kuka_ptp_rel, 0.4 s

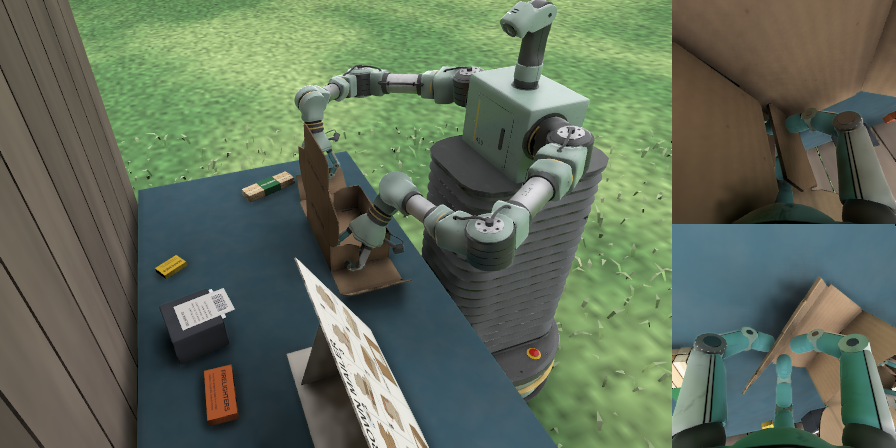R joints 80 50 -75 94 -115 102 103, 521 -239 46, 1 31 -95, 2 95 31, 19, tips 0 -20 133, 14 8 133, -14 8 133. L joints 82 34 -93 113 -161 95 143, 571 120 13, 56 -2 -83, 4 100 0, 1, tips 0 10 131, 5 -5 130, -6 -5 130. Torso joints 251. Base. Camera 866 1004 853, -24 -76 -61, -95 32 -3

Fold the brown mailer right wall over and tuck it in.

R: PTP_REL {A1 1.33, A2 -1.48, A3 -1.45, A4 0.85, A5 -2.35, A6 1.30, A7 1.91}
R: GRIP(0.0)
R: SET_thumb({thumb_x 0.0, thumb_y 9.2, thumb_z -5.9})
R: SET_index({index_x -11.6, index_y -5.7, index_z -9.3})
R: SET_middle({middle_x 11.6, middle_y -7.5, middle_z -9.3})
L: GRIP(9.0)
